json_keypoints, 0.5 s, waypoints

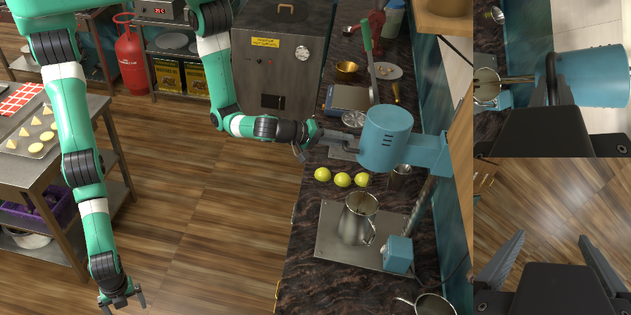R 388 -243 82, 0 0 -100, 0 -100 0, 80. L 340 461 424, 26 92 -31, 20 26 94, 14. Base. Camera 954 -130 1121, -67 28 -69, 40 92 -2
{"right": {"points": [388.2, -243.4, 202.1, 388.2, -193.4, 82.1, 388.2, -293.4, 82.1]}, "left": {"points": [308.7, 350.9, 460.5, 343.2, 465.2, 439.7, 336.4, 456.5, 407.9]}, "base": [0.0, 0.0, 0.000]}

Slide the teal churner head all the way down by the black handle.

{"right": {"points": [388.5, -243.1, 202.1, 388.5, -193.1, 82.1, 388.5, -293.1, 82.1]}, "left": {"points": [308.7, 351.4, 398.6, 342.0, 463.5, 370.0, 337.6, 458.2, 351.2]}, "base": [-0.1, -0.1, 0.000]}
